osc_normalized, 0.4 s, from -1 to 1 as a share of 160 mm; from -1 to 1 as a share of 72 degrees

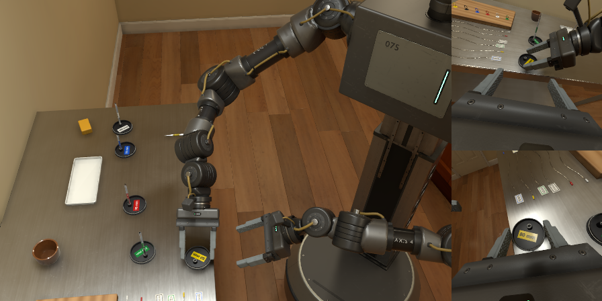R 674 -231 910, 59 48 -64, 63 -78 0, 66. L 604 -139 960, 56 -67 -48, -77 -64 0, 93. Camera 1123 257 1961, -53 -46 -71, -65 76 -1

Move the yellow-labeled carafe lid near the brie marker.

[0.010, 0.029, -0.041, 0.000, 0.001, 0.008, -0.02, 0.000, 0.000, 0.000, 0.000, 0.000, 0.000, -0.69]
